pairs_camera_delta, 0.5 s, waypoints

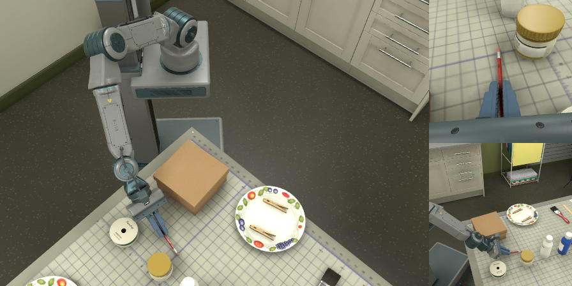R -157 266 1256, 45 86 21, -80 50 -34, 6. Camera 1223, 1 -53 -85

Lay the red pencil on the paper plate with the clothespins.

position x=+20 y=-44 z=-61 rotation rx=+0.4 ry=-1.3 rz=-1.7 grip=-6
